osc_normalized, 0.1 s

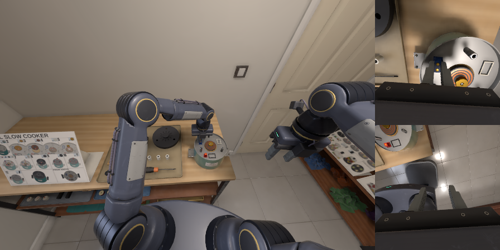R 282 -264 1223, 0 0 -100, 0 -100 0, 48. L 491 -21 986, 0 0 -100, 14 -99 0, 13. Base. Camera 52 7 1592, 67 8 -74, 11 -99 0

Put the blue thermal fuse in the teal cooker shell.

[0.000, 0.000, 0.000, 0.000, 0.000, 0.000, 0.13, 0.000, 0.000, 0.000, 0.004, 0.001, 0.000, 0.50, 0.000, 0.000, 0.000]
